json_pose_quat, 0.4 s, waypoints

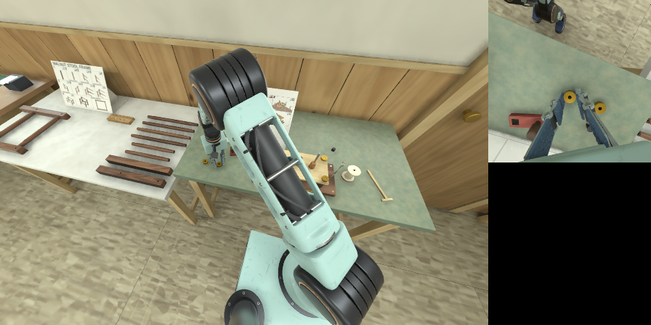R 399 401 27, 0 1 -100, -64 77 0, 27. Base. Camera -11 155 692, 55 16 -82, 27 -96 0
{"arm": {"position": [0.399, 0.401, 0.027], "rotation": [0.001, -0.337, 0.941, 0.003], "gripper": 0.027}, "base": [0.000, 0.000, 0.000]}

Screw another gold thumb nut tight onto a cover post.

{"arm": {"position": [0.399, 0.392, 0.053], "rotation": [0.001, -0.410, 0.912, 0.003], "gripper": 0.000}}
